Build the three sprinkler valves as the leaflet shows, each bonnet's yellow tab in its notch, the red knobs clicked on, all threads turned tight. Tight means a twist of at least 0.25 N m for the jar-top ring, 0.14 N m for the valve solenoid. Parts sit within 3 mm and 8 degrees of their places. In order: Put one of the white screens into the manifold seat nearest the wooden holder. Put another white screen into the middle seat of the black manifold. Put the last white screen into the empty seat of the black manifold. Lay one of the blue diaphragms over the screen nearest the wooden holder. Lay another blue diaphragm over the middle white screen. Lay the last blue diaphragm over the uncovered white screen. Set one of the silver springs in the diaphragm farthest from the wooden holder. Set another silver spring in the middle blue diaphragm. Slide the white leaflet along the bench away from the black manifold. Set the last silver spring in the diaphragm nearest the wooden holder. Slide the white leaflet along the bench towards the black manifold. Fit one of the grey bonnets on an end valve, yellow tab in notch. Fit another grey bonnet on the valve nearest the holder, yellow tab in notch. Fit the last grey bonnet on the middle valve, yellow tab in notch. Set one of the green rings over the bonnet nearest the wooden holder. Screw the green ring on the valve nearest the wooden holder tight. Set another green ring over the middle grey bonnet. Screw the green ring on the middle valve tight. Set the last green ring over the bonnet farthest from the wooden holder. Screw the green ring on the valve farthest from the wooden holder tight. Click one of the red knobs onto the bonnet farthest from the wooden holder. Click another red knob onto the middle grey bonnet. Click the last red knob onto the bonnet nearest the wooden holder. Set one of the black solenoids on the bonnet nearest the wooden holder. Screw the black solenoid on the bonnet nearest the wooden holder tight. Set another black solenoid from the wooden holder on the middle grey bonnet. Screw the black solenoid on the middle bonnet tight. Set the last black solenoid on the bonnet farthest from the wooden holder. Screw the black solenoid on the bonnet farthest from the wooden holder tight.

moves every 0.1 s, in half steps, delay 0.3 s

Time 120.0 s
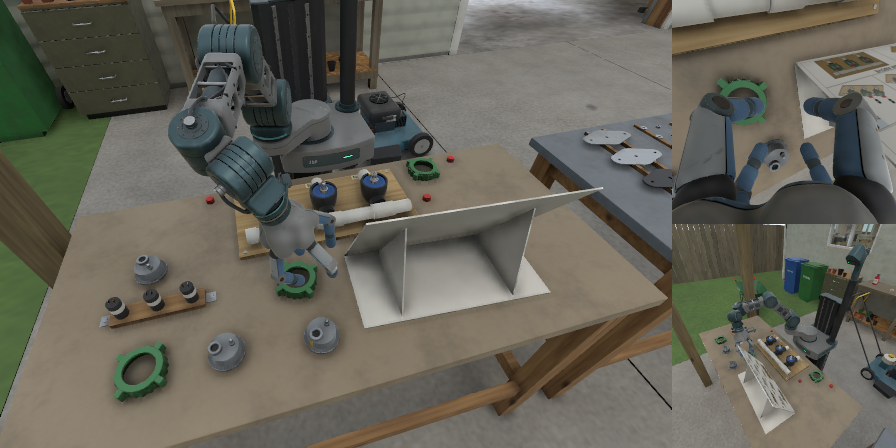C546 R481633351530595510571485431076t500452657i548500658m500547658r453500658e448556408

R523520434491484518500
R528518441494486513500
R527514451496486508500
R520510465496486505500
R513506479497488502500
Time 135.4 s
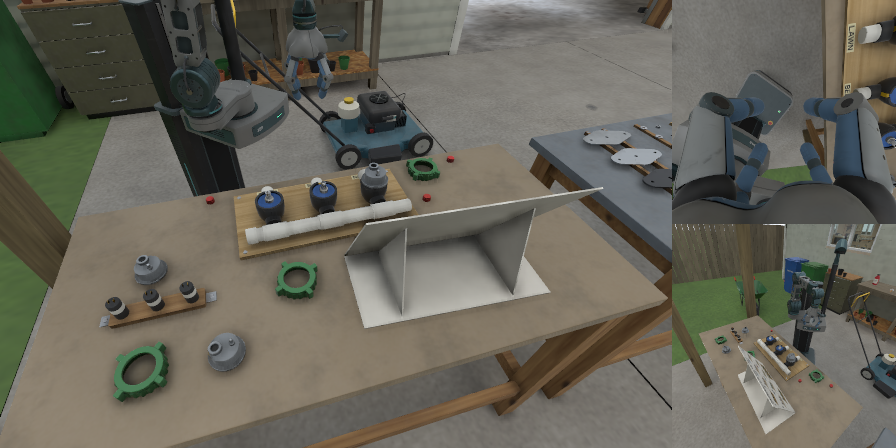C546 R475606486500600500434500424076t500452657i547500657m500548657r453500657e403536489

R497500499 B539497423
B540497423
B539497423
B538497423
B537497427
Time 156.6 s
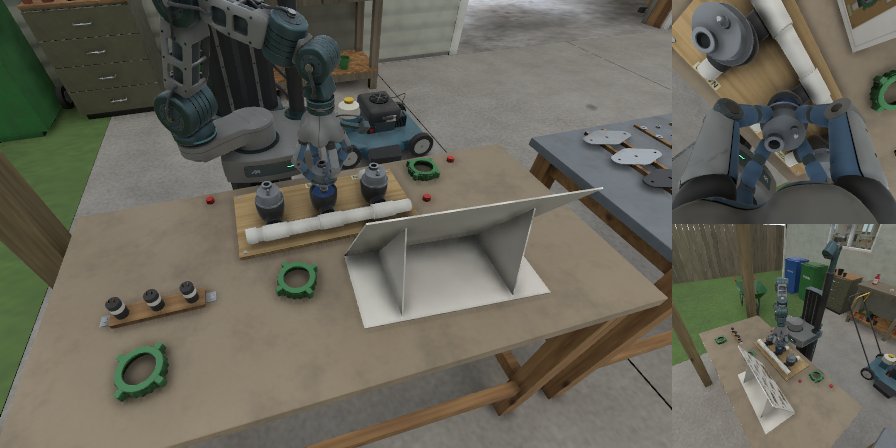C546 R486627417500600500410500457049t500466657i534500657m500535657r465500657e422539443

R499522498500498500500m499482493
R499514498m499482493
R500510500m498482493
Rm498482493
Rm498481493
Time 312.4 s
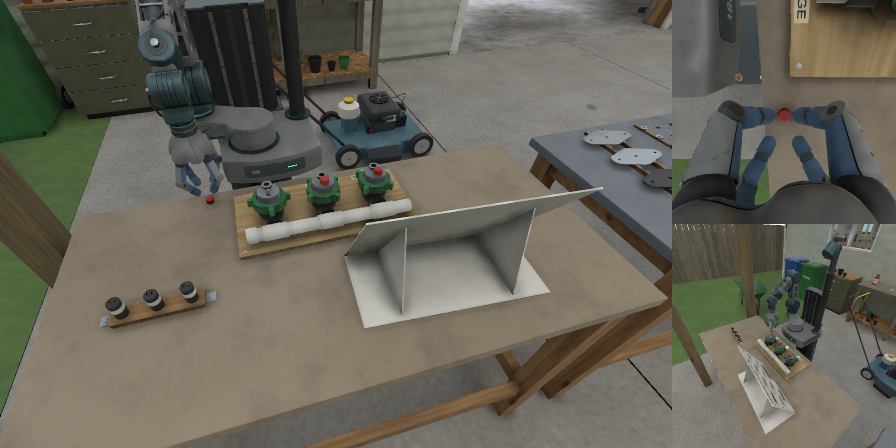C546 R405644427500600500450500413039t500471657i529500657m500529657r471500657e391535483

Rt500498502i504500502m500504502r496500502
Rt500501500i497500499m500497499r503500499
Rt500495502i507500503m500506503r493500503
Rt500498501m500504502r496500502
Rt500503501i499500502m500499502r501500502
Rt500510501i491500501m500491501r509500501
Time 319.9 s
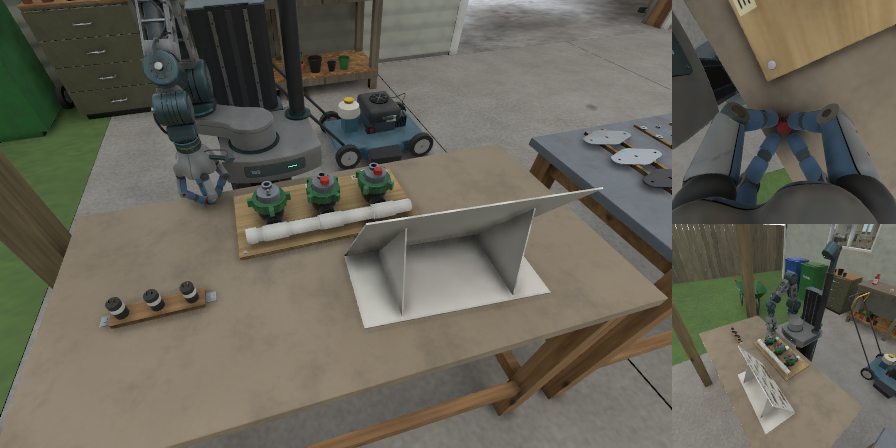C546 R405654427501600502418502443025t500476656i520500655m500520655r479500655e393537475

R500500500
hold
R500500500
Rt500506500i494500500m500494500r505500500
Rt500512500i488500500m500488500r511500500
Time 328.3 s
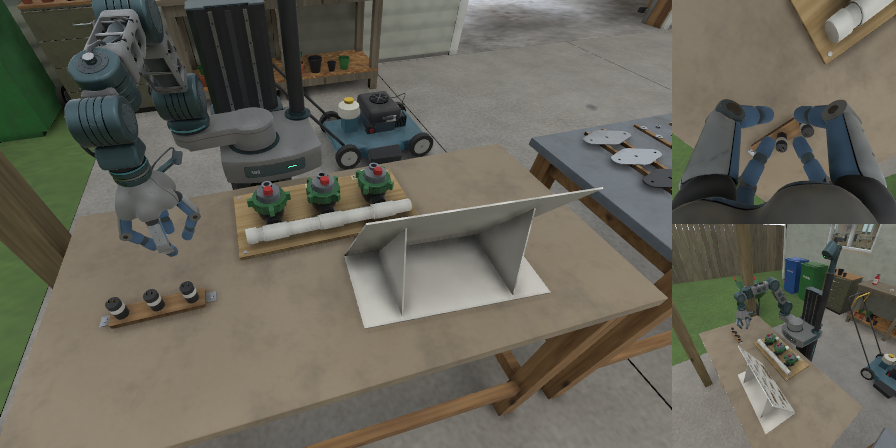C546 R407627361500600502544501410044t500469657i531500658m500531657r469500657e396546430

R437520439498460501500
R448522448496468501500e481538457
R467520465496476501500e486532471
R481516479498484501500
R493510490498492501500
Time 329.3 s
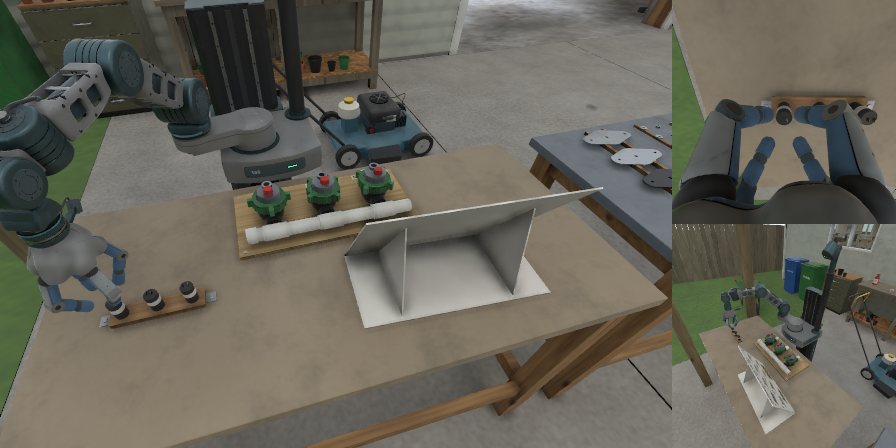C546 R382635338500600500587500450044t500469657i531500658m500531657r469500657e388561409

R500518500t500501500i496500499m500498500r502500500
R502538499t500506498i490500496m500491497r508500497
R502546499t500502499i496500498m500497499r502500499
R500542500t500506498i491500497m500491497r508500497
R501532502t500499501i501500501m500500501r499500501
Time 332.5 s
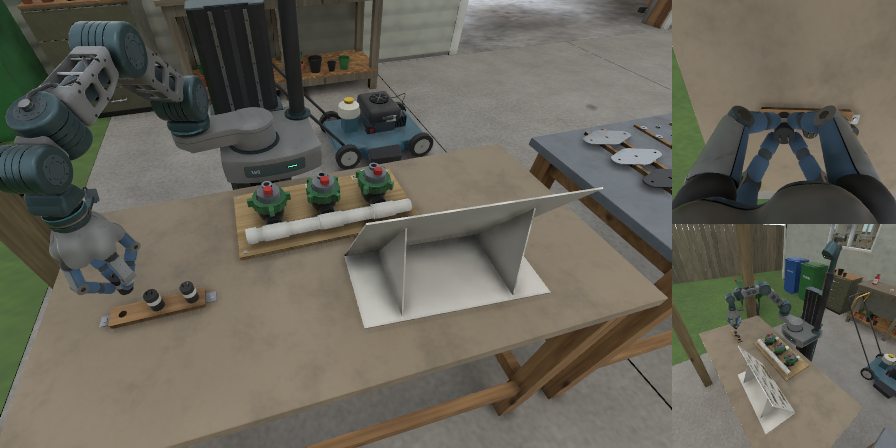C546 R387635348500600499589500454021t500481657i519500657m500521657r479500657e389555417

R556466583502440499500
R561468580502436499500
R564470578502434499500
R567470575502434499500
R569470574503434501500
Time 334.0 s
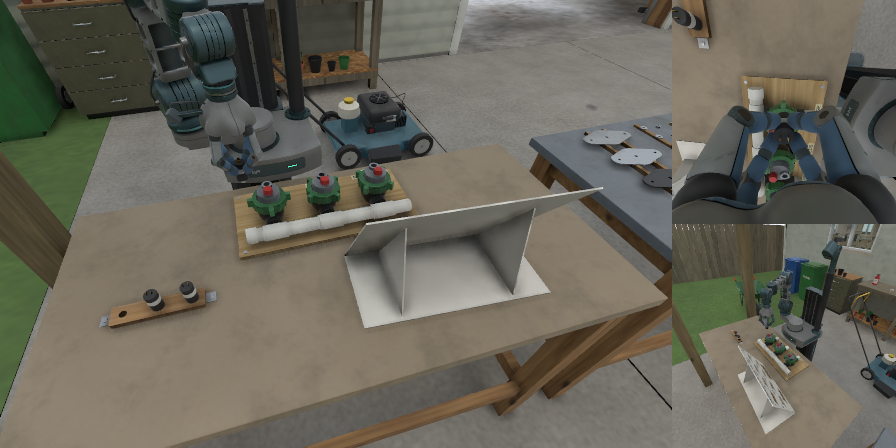C546 R441612406499600499541501591021t500481657i519500657m500521657r479500657e396536462

R513506506
Rt500511495i483501491m500481490r517501491
hold
hold
hold
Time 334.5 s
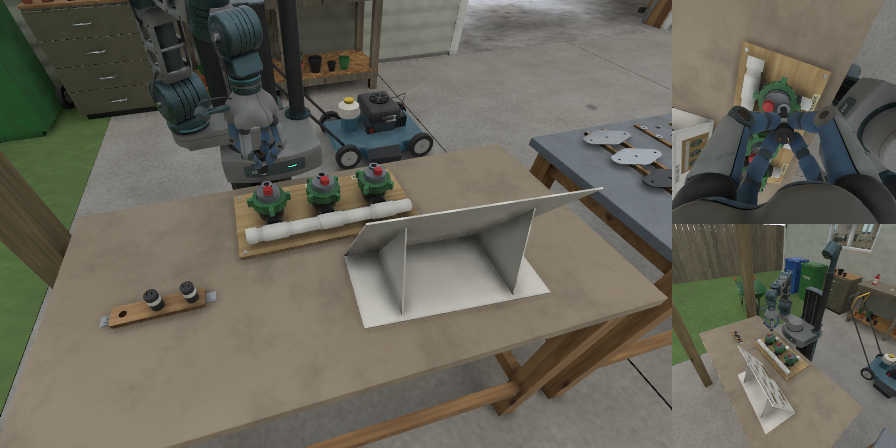C546 R450612412500600500522500598021t500481657i519500657m500521657r479500657e398536460

R502516499500480500500
R502532499500462500500
R502536499500460500500
R501528502499464498500
R501520502499474498500
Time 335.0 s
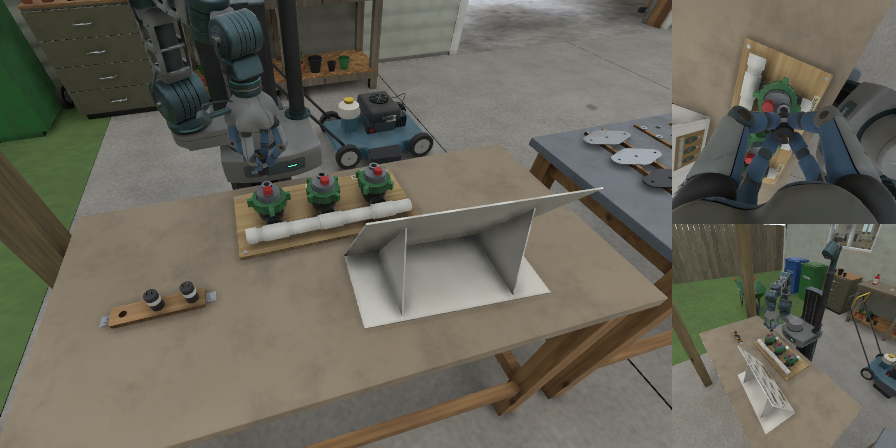C546 R450614412500600500512500599021t500481657i519500657m500521657r480500657e398536460

R502512499500484500500
R500506500
hold
hold
R500502500500532500500
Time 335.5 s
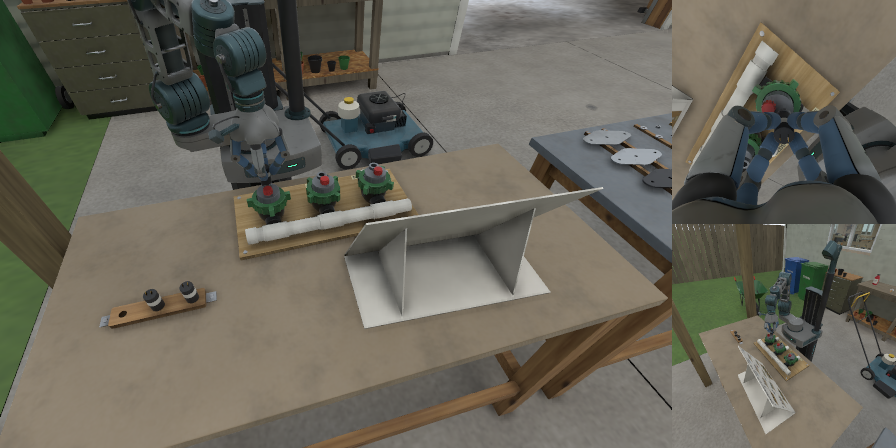C546 R451620411500600500487500599021t500481657i520500657m500521657r480500657e399536458

R500502500500566500500
R500502500498592501500
R500502500498606501500
R500502500500614500500
R500502500500616500500e497500495
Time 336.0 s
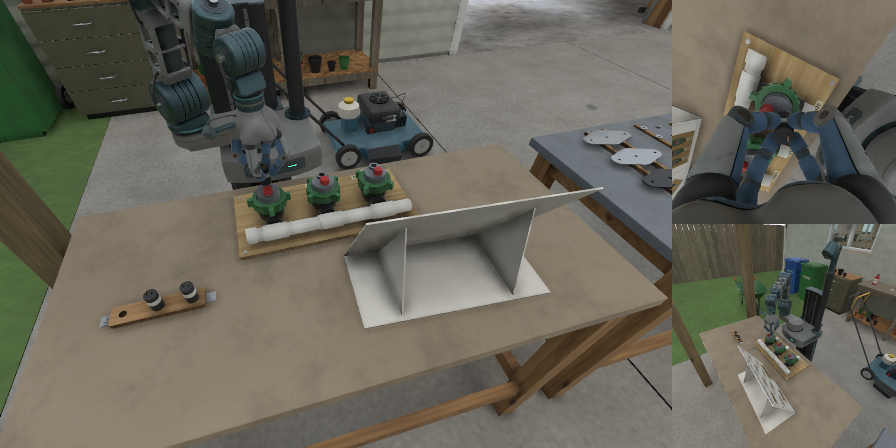C546 R450620412500600500519500598021t500481657i519500657m500521657r480500657e399536458

R501502502500616500500
R501502502500616500500
R501502502500616500500
R501502502502616499500
R501502502502616499500e499498496
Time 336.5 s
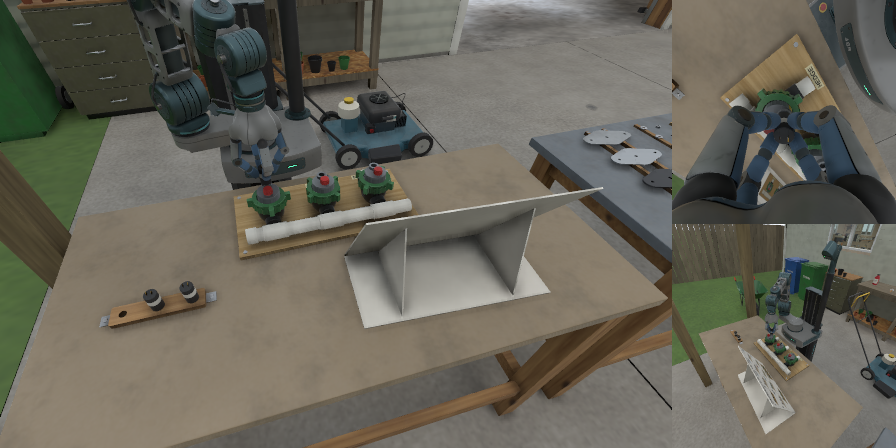C546 R450621412500600500595500531021t500481657i520500657m500520657r480500657e399536458

R503502501500614500500
R503502501500614500500
R503502501500616500500
R503502501500616500500
R502502499500616500500
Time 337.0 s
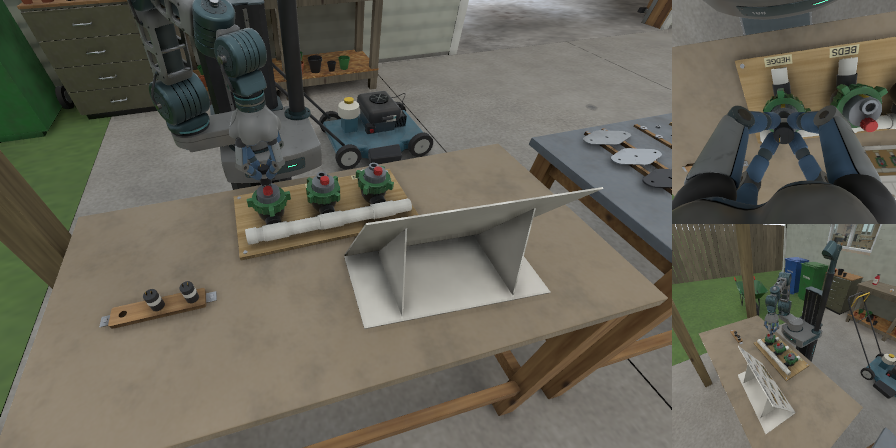C546 R451621412500600500572500431021t500481657i519500657m500520657r479500657e399536458

R502502499500616500500e497498495
R502502499502614499500
R502502499501614497500
R502502499499616498500
R502502499500616500500
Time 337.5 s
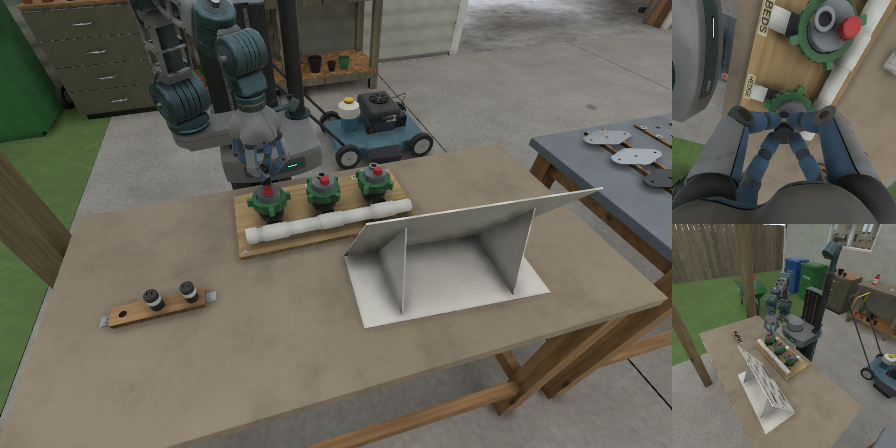C546 R451621412500600500473500404021t500481657i519500657m500520657r479500657e400536458

R502502499500612500500
R502502499500594500500e497498495
R502502499500572500500
R502502499500540500500
hold
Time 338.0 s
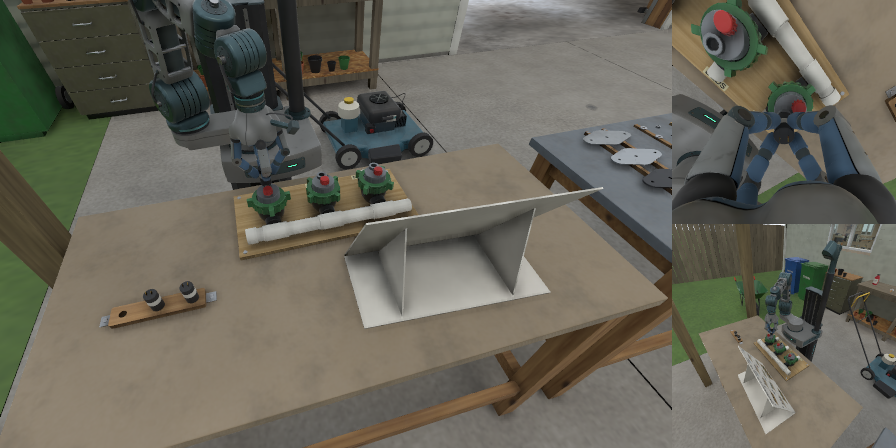C546 R451621412500600500403500476021t500481657i519500657m500521657r480500657e400536459

R502500499500502500500
hold
hold
R502502499500498500500t500509496i487501494m499485493r513501494
R502502499500494500500t500503499i496500498m500495498r504500498
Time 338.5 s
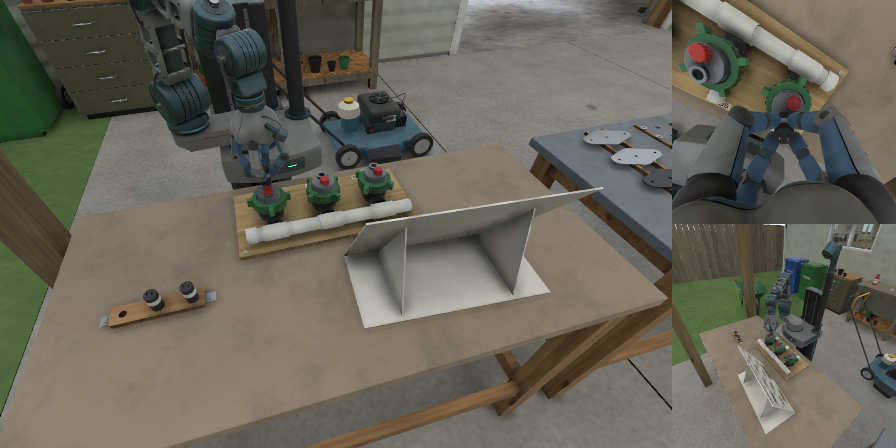C546 R451621412500600500400500502021t500481657i519500657m500521657r479500657e399536458

R503502501500478500500t500499500i501500500m500501500r499500500
R503502501500456500500t500497500i503500500m500503500r497500500
R500502500500430500500t500495500i505500500m500505500r495500500
R500502500500408500500t500493500i506500500m500505499r493500500
R498500501500394500500r495500500
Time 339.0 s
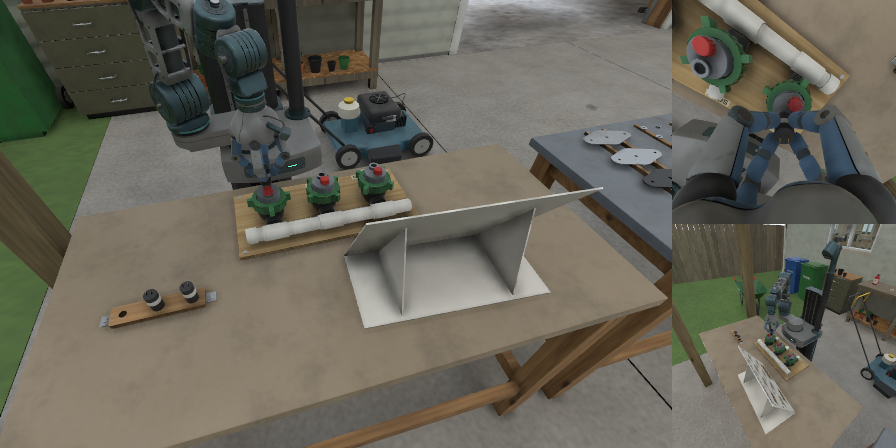C546 R451621412500600500400500490024t500480657i521500657m500523658r478500657e399536458

R498500501500390500500m500502500r499500500
R500500500500388500500
R500500500500386500500
R500500500501386502500
R500500500501386502500m500499500r500500501
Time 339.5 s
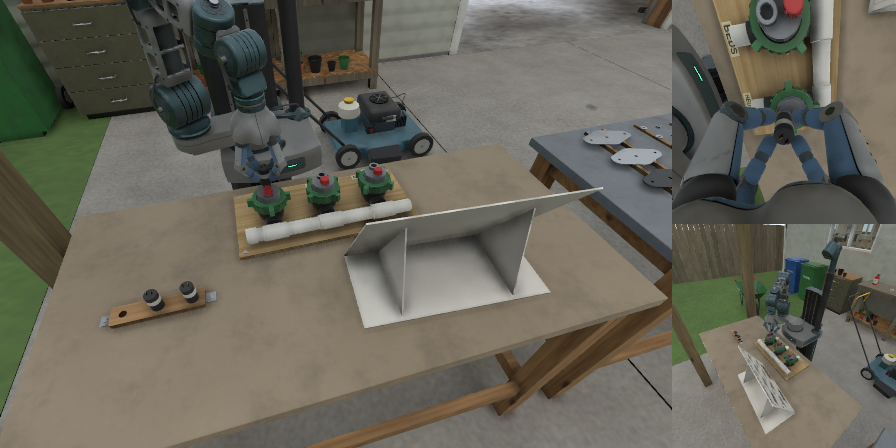C546 R451621412500600500447500415036t500472657i527500657m500528657r472500657e398536457

R500500500500386500500
R500500500500388500500
R500498500500388500500
R500500500501386502500
R500500500500386500500
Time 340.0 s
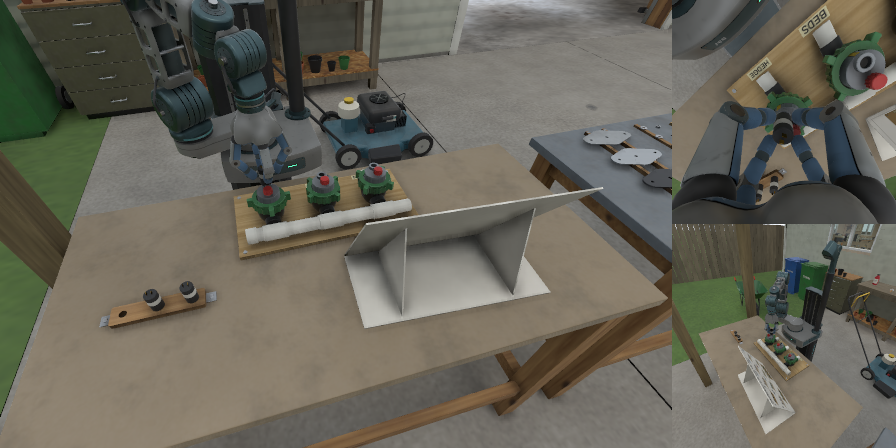C546 R451621412500600500548500412036t500472657i528500657m500527657r473500658e397535455

R500500500500386500500
R500500500498386501500
R500500500498388501500
R500500500500388500500
R500500500500386500500
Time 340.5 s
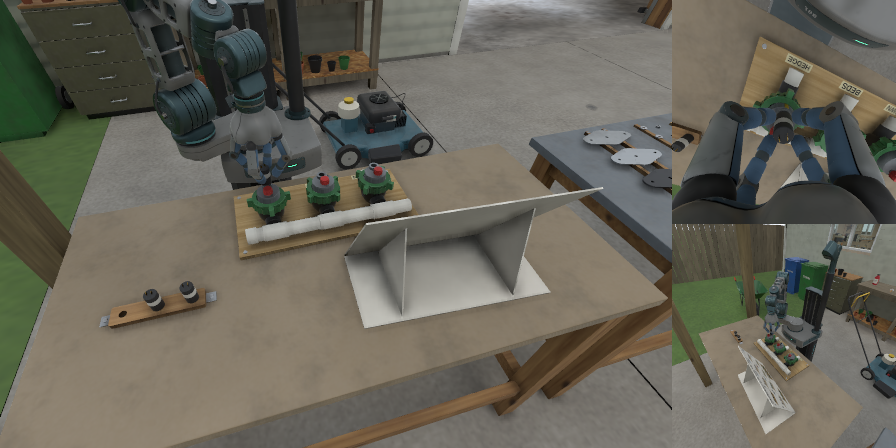C546 R451621412500600501600500500036t500472657i528500657m500527657r473500658e397535454

R500500500500386500500
R500500500498388501500
R500500500498392501500
R500500500500400500500
R500500500500420500500
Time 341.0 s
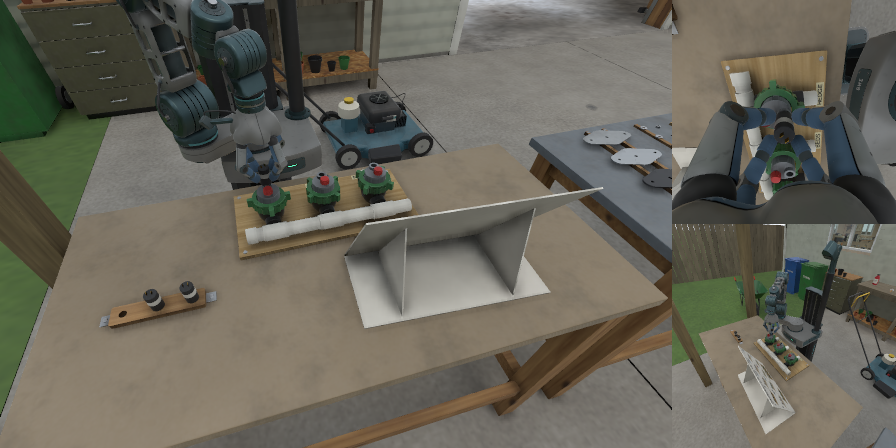C546 R451621412500600500549500587036t500472657i528500657m500527657r473500658e396536454

R500500500500442500500
R500500500500468500500
hold
hold
Rt500506500i494500500m500494500r507500500
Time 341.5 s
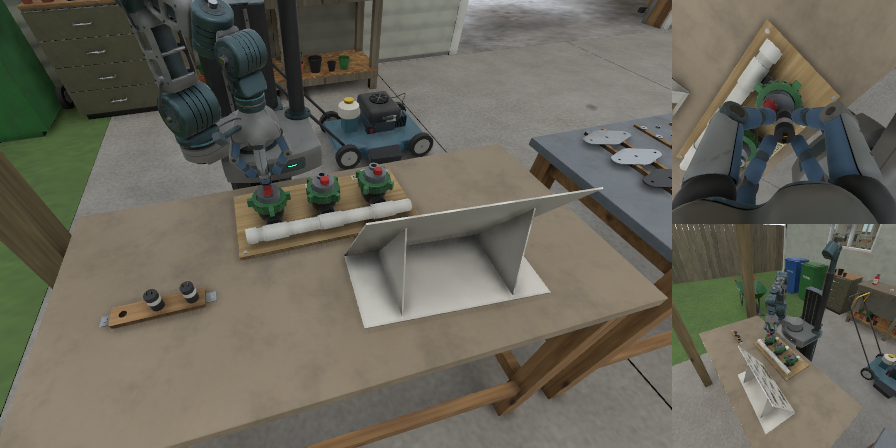C546 R451621412500600500477500597036t500472657i528500657m500527657r473500658e396536454

R500500500500502500500t500512500i488500500m500488500r512500500
R500500500500506500500t500507500i494500500m500494500r506500499
R500500500500512500500t500503498i494500497m500494497r507500497
R500500500500532500500t500506495i488500493m500488493r512500493
R500500500500556500500t500511494i482500490m500482490r518500490
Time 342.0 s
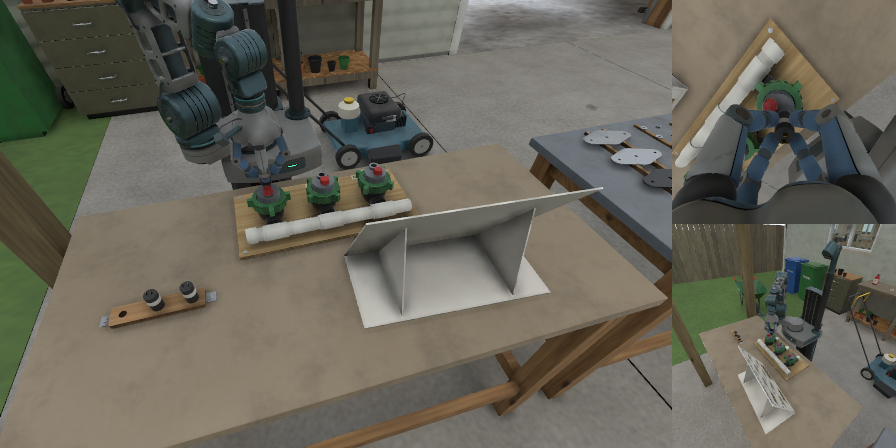C546 R451621412500600500476500597023t500479658i522500658m500522658r479500658e396536454

R500498500500584500500t500510495i483500491e503496505
R500498500500604500500m500484492
R500498500500612500500r516500492
R500498500500614500500
R501498502500614500500
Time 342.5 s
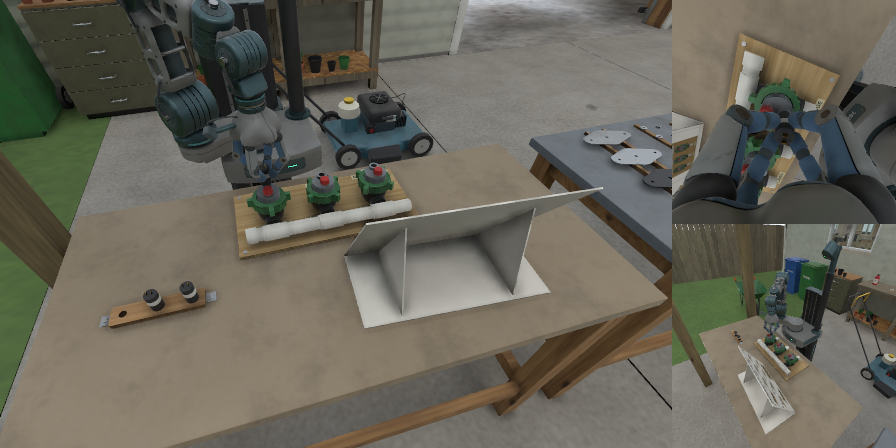C546 R451621412500600500527500596021t500480656i521500657m500520657r481500657e396535454

R501498502500614500500
R501498502500614500500
R501498502500614500500
R501498502500614500500
R503498501500614500500e507500507
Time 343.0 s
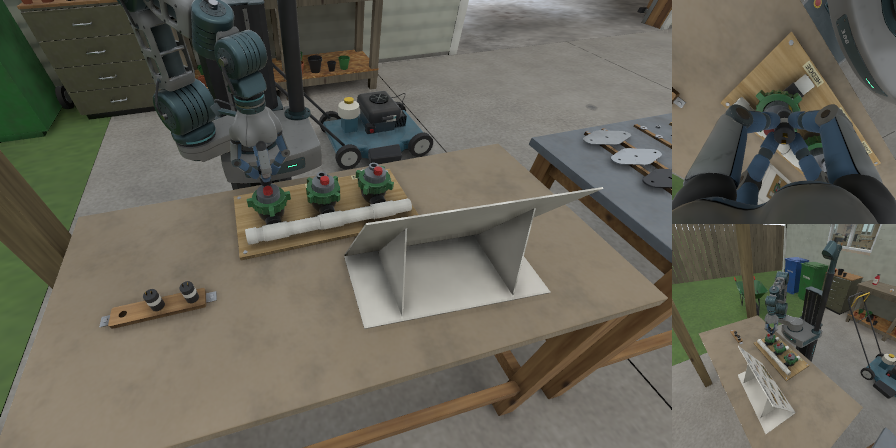C546 R451621412500600500597500523021t500480656i521500657m500520657r480500657e396535454

R503498501500614500500
R501498502500616500500
R503498501502614499500
R503496501501614497500
R503498501499614498500
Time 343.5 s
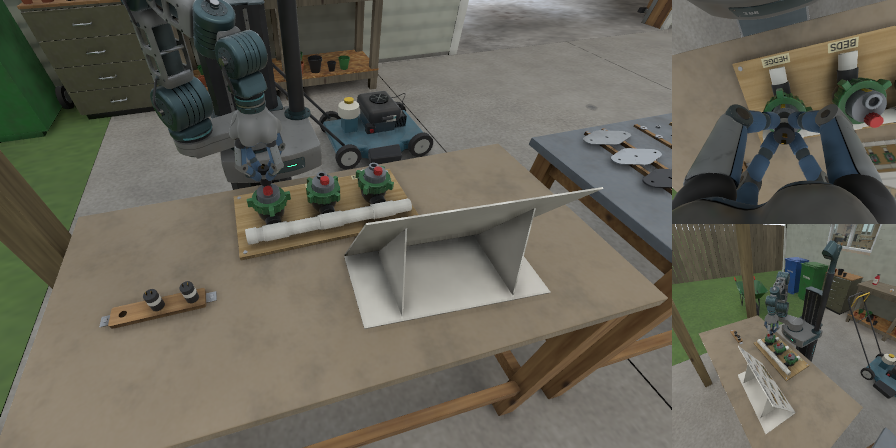C546 R451622412499600500567500426021t500480656i521500657m500520657r480500657e398535455

R503498501500614500500
R502496499500614500500
R502496499499614498500
R502498499499614498500e505502511
R502498499499612498500
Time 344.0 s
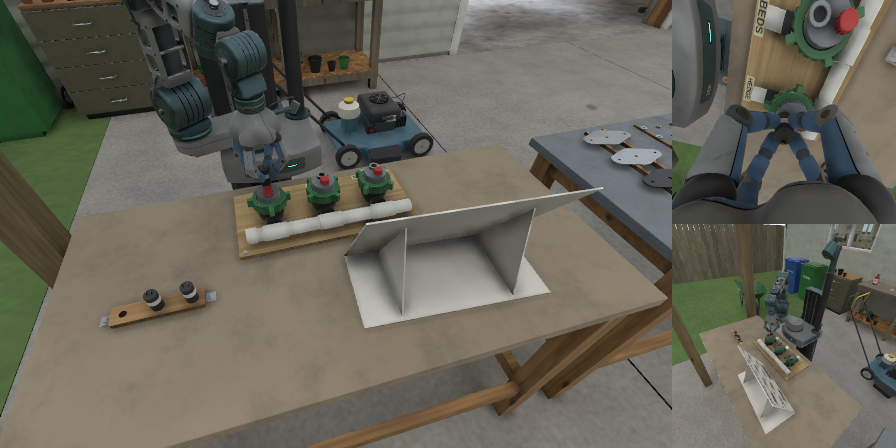C546 R451622412500600500467500406021t500480656i521500657m500520657r480500657e398535456

R502496499500594500500
R502496499500570500500
R502496499499540498500
R502496499499514498500
hold
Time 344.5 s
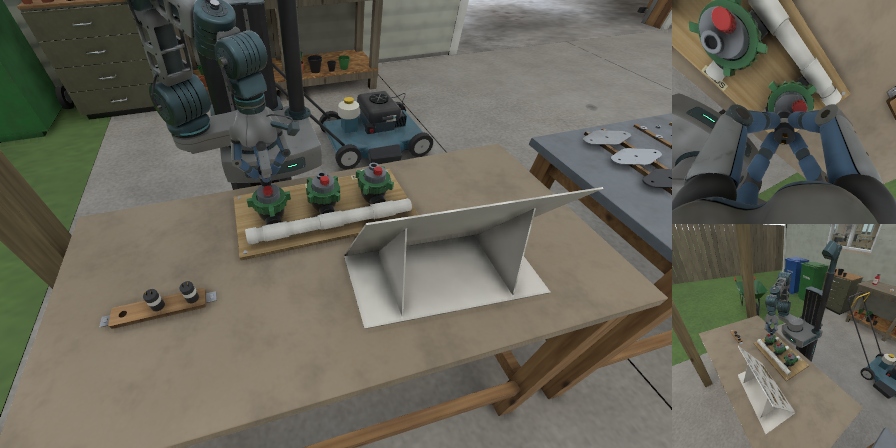C546 R451622412500600500404500473021t500480656i521500657m500520657r480500657e399536457

hold
Rt500504498i492500496m500491496r509500496
R502496499500494500500t500499500i499500500m500499500r501500500
R502498499500478500500t500498500i502500500m500502500r498500500
R502498499500456500500t500496500i504500500m500504500r496500500
R500498500500432500500
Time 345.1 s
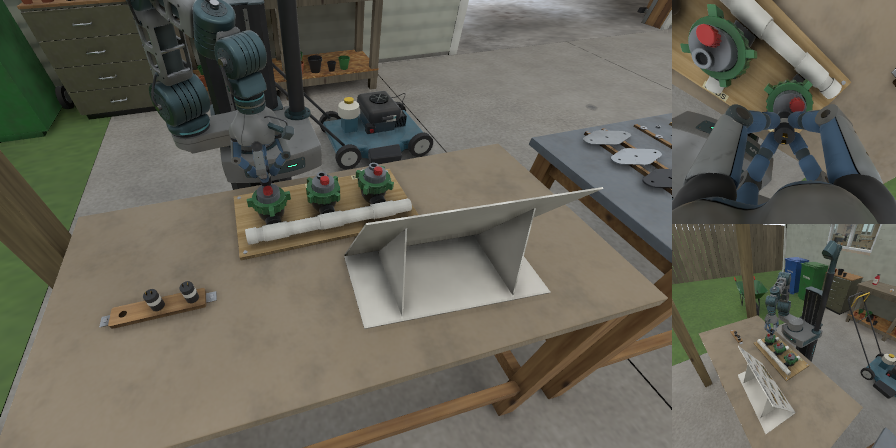C546 R451622412500600500401500485022t500480656i521500657m500521657r480500657e399536458

R500500500500412500500
R500500500500398500500t500499500m500502500r497500500
R500500500500392500500t500498501i502500500m500502500r497500500
R499500498500390500500
R498500501500390500500t500498501
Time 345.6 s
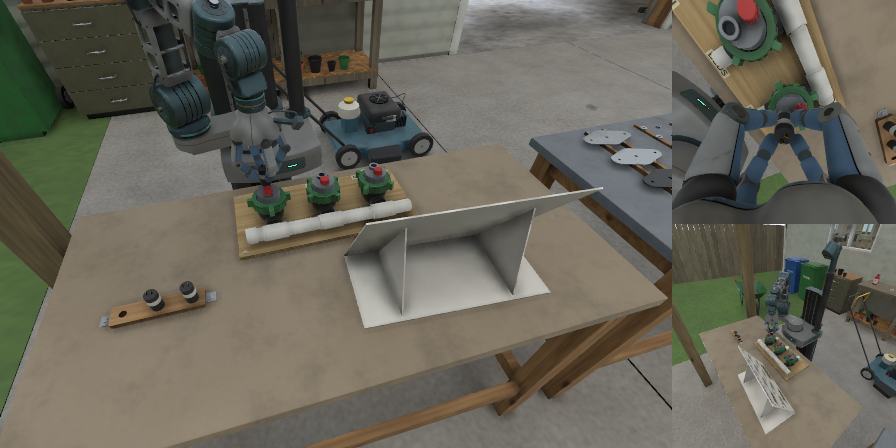C546 R451621412500600500420500440030t500475656i525500657m500525657r476500657e398535457

R500500500501390502500m500501500r499500500
R500500500501390502500
R502500499500390500500
R500500500500390500500
R500500500500390500500
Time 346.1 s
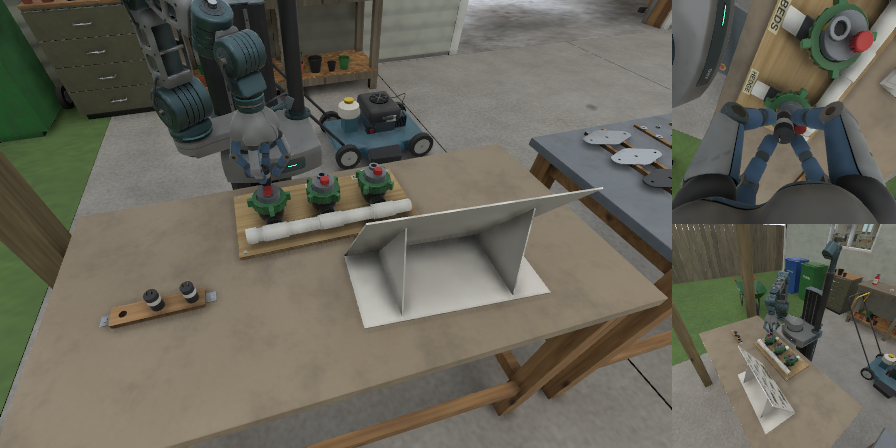C546 R451621412500600500509500400035t500473657i527500657m500527657r473500657e397535455

R500500500500390500500
R500500500498390501500
R500500500498390501500
R500500500500390500500
R500500500500390500500
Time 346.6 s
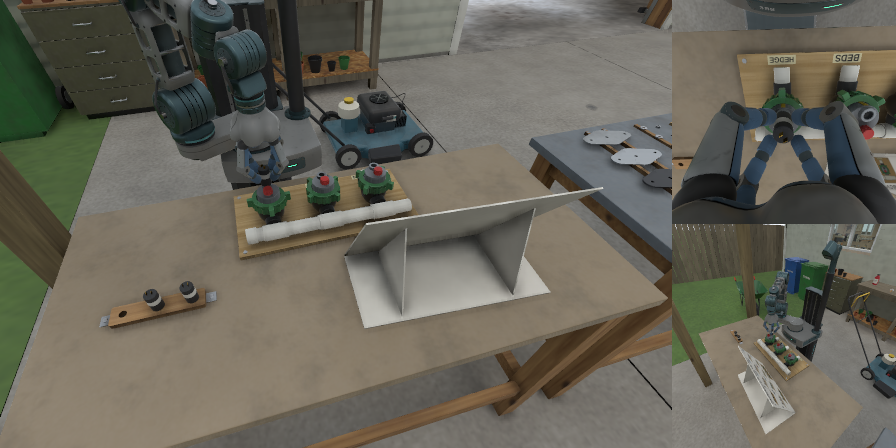C546 R451621412500600501590500457035t500473658i527500657m500527657r473500658e397535454

R500500500498390501500
R501500502498390501500
R500500500500392500500
R500500500500392500500
R500500500500396500500
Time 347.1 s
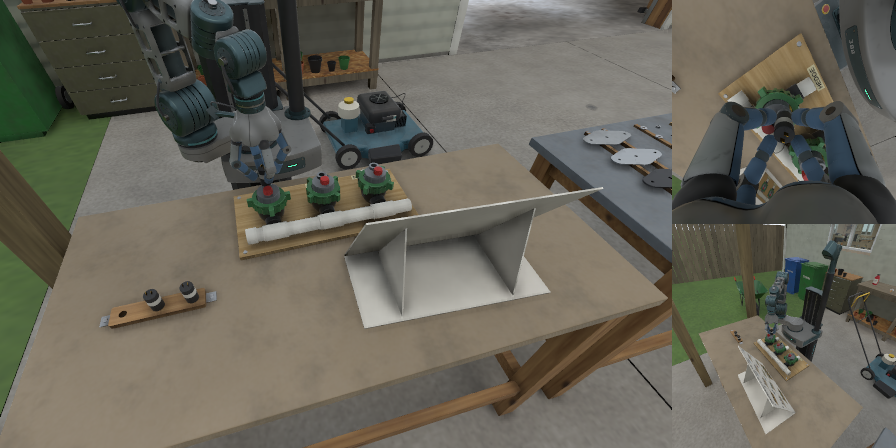C546 R451621412500600500583500555035t500473658i527500657m500527657r473500658e396535454

R500500500498402501500
R500500500498422501500
R500500500500444500500
R500500500500470500500
R500500500500490500500
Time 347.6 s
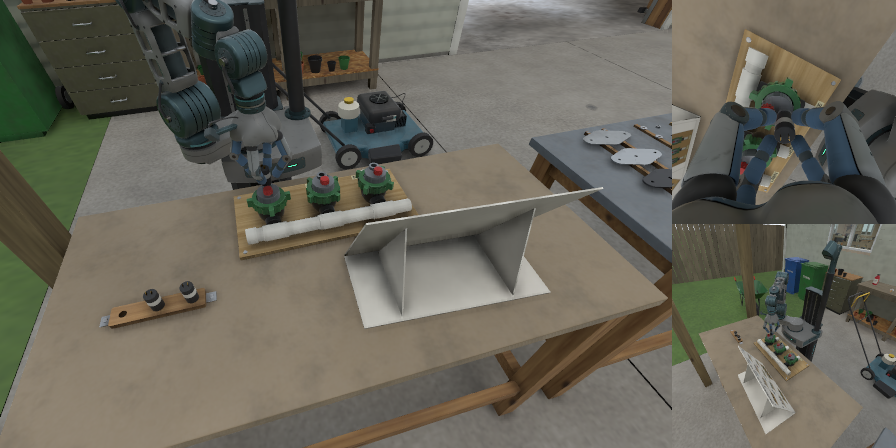C546 R451621412500600500500500600035t500473658i527500657m500527657r473500658e396536454

hold
hold
R500498500500502500500t500506500i495500500m500495500r506500500
R500498500500504500500t500512500i489500500m500488500r512500500
R500500500500506500500t500508500
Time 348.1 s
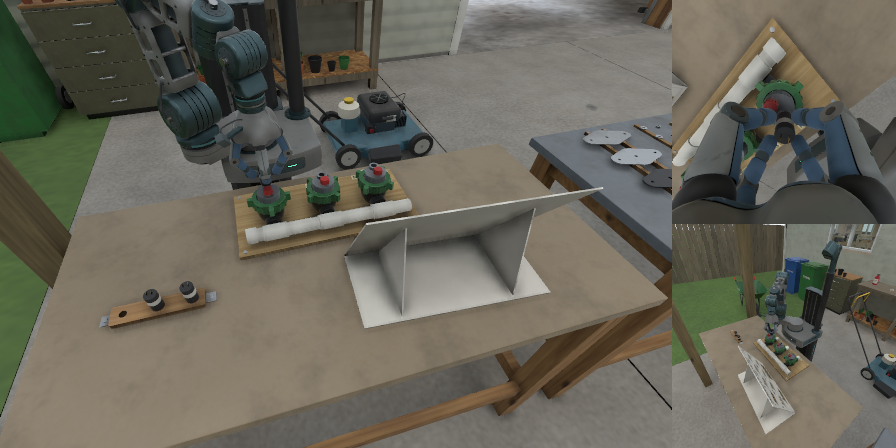C546 R451621412500600500474500596035t500473658i527500657m500527657r473500658e396536454

R500500500500510500500t500503498i496500498m500496498r505500498
R500502500500530500500t500506495i490500494m500490494r509500494
R500502500500556500500t500511493i483500490m500484490r516500490
R500500500500584500500t500510495i485500492m500485492r514500492e505496504
R500500500500602500500t500510495i484500492m500484492r515500492
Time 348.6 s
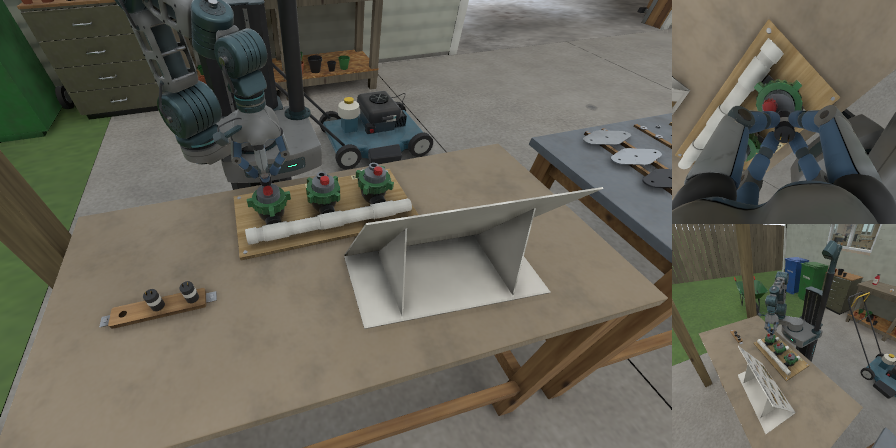C546 R451621412500600500481500598023t500479658i522500658m500522658r480500658e396536454

R500498500500610500500
R500498500500612500500
R501498502500614500500
R501498502500614500500
R501498502500612500500
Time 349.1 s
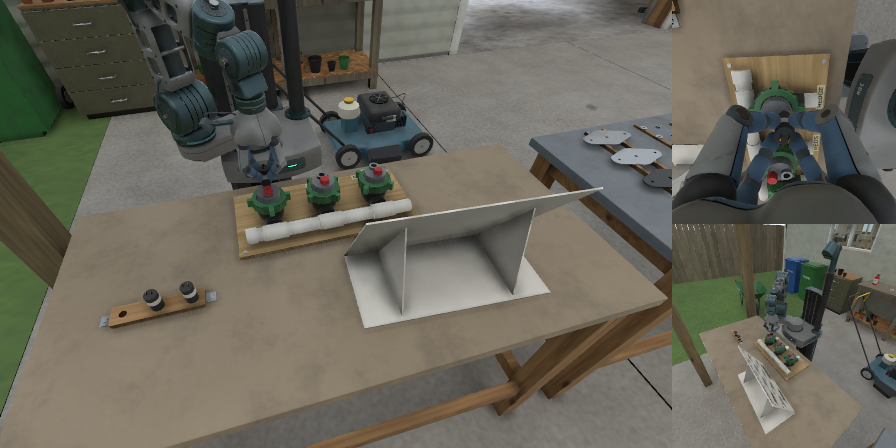C546 R451622411499600500562500578021t500480656i521500657m500521657r481500657e397535454

R501498502500612500500
R501498502500614500500
R501498502500614500500e506500508
R503498501500612500500
R503498501499612498500
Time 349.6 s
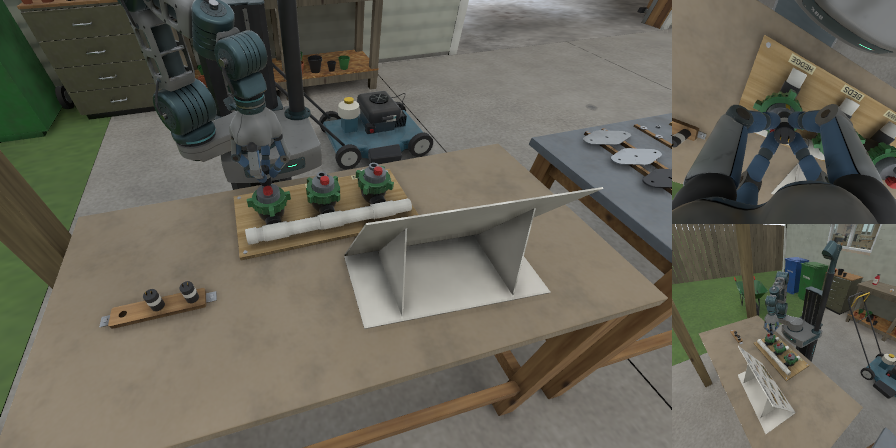C546 R451622412500600500599500484021t500480656i521500656m500520657r481500657e397535454

R503498501500612500500
R503498501499612498500
R503498501499612498500
R503498501499614498500
R502498499502614499500
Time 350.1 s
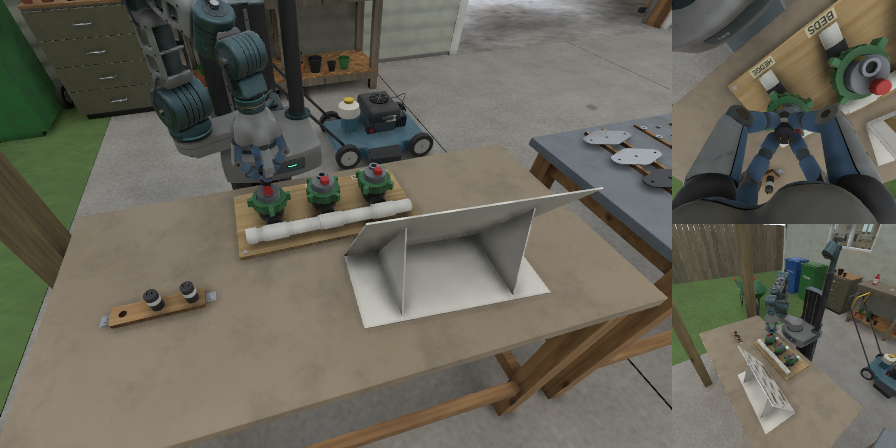C546 R450622412499600500535500406021t500480656i521500656m500520657r480500657e398535455

R502498499502612499500
R502498499500612500500e506502508
R502498499499610498500
R502498499499594498500
R502498499500570500500
